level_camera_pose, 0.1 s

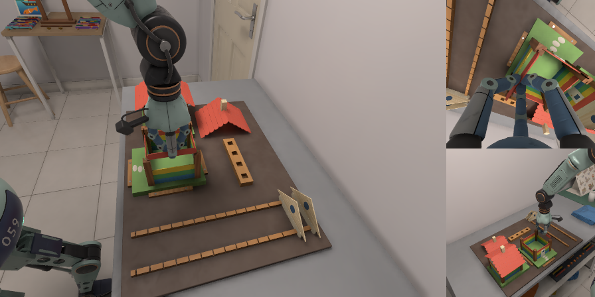R -89 379 370, 1 100 -1, -27 1 96, 0, tips 0 -8 145, 5 4 145, -5 4 145. Base. Camera 1320, 6 70 71, 100 -8 0
R478595343501600499473501596000t500500500i500500500m500500500 B500500500

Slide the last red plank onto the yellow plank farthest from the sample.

R477596343501600499472501596026t500523485i474484476m525484477
